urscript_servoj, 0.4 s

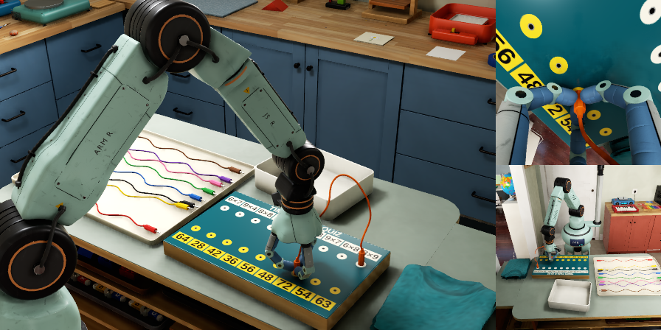R joints 26 29 109 8 33 32, 402 -203 848, 1 0 -100, 45 -89 0, 7, tips 0 -10 133, 11 5 133, -11 6 133. Torso joints 248. Base. Camera -496 -724 1669, 71 50 -49, 57 -82 -2
servoj([0.4459, 0.5059, 1.9090, 0.1309, 0.5822, 0.5537])
rq_move(242)
set_thumb([0.000, -0.010, 0.133])
set_index([0.011, 0.005, 0.133])
set_middle([-0.011, 0.006, 0.133])
set_torso([0.248])
set_base([0.000, 0.000, 0.0000])

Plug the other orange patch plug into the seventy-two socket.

servoj([0.4464, 0.4926, 1.9134, 0.1291, 0.5914, 0.5555])
rq_move(227)
set_thumb([0.000, 0.010, 0.115])
set_index([-0.017, -0.010, 0.105])
set_middle([0.016, -0.009, 0.106])
set_base([0.000, 0.000, -0.0001])
